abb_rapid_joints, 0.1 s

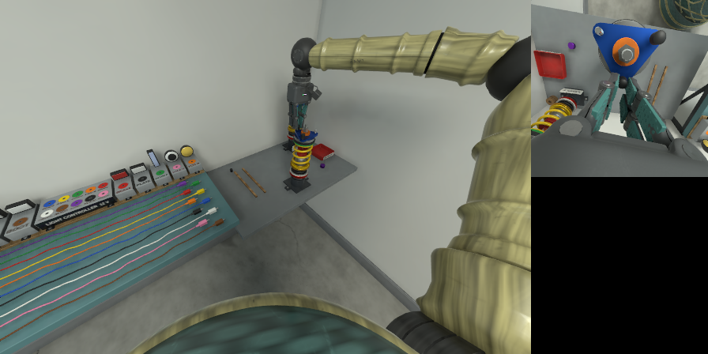R joints 130 43 56 92 118 85 -156, 782 -270 1023, 1 0 -100, -27 96 0, 14. Torso joints 487. Base. Camera 132 -17 1343, 73 -14 -67, -19 -98 0
MoveAbsJ [129.9,42.8,56.4,92.5,117.6,85.2,-155.9], vmax, fine, tool0;
g_MoveTo 13.6;
Set_torso [487.5];
Set_base [0.0,0.0,0.0];

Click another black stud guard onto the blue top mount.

MoveAbsJ [129.9,42.7,56.5,92.2,117.7,85.4,-156.1], vmax, fine, tool0;
g_MoveTo 0.0;
